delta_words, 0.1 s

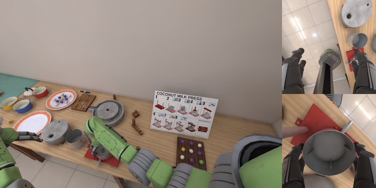R -233 786 329, -1 100 -1, -90 -1 -43, 126, tips 18 -72 147, 18 72 147, -18 73 147, -18 -72 147. L -534 561 216, 0 100 -1, 56 1 83, 126, tips 18 74 147, 18 -74 147, -18 -74 147, -18 74 147. Base. Camera 848, 0 69 72, 100 0 0

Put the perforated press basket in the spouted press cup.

R right 1 up 13t500500501i500500499m500500500r500500500 L right 14 down 22 away 25 ccw 1 close 3t500495500i500505500m500505500r500495500 B500500500
